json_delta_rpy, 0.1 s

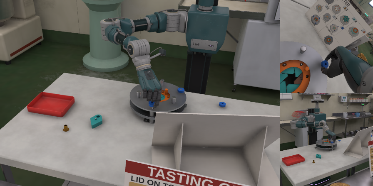R 592 -143 100, 0 0 -100, 74 67 0, 13, tips 16 27 124, 15 68 125, 7 44 64, -10 41 57, -21 41 52. Base. Camera 1511 37 718, -83 -21 -52, -26 97 2

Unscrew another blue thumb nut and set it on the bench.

{"arm": {"position": {"x": -0.2, "y": 0.0, "z": 3.4}, "rotation": {"roll": -0.1, "pitch": 0.0, "yaw": 0.2}, "grip": 0.00}}
